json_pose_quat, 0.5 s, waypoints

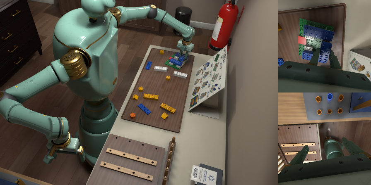R 158 -562 225, 0 0 -100, -99 -17 0, 110. L 511 489 80, 0 1 -100, 94 -33 -1, 31. Base. Camera 546 -927 1091, -18 68 -72, 96 28 2
{"right": {"position": [0.158, -0.562, 0.225], "rotation": [0.001, -0.765, 0.643, -0.002], "gripper": 0.110}, "left": {"position": [0.511, 0.489, 0.080], "rotation": [0.005, -0.815, -0.580, -0.001], "gripper": 0.031}, "base": [0.000, 0.000, 0.000]}

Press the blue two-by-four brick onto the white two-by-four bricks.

{"left": {"position": [0.513, 0.491, 0.071], "rotation": [0.003, -0.817, -0.576, -0.005], "gripper": 0.000}}
